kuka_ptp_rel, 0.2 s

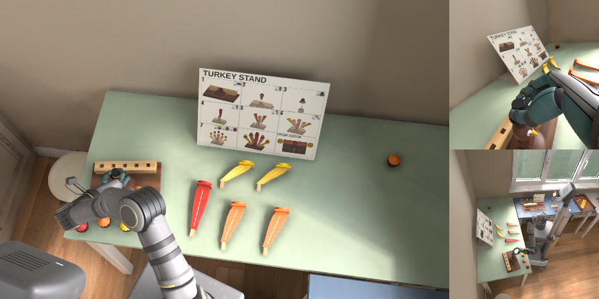R joints -45 57 43 97 81 -91 28, 333 416 177, 68 44 -58, 54 -84 0, 18, tips 14 23 104, 19 53 105, 4 55 105. Torso joints 586. Base. Camera -3 -155 1474, 38 21 -90, 43 -90 -2

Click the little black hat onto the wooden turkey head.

PTP_REL {A1 -0.12, A2 0.05, A3 -0.01, A4 -0.24, A5 0.05, A6 -0.02, A7 -0.14}
GRIP(3.4)
